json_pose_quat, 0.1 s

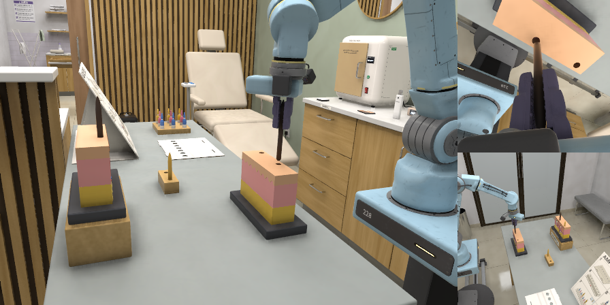R 483 4 208, 0 0 -100, 71 -71 0, 9. Camera 832 620 360, -34 -89 -30, -94 35 3
{"arm": {"position": [0.483, 0.004, 0.208], "rotation": [0.001, 0.923, 0.384, -0.001], "gripper": 0.009}}

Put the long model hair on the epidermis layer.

{"arm": {"position": [0.483, 0.005, 0.205], "gripper": 0.006}}
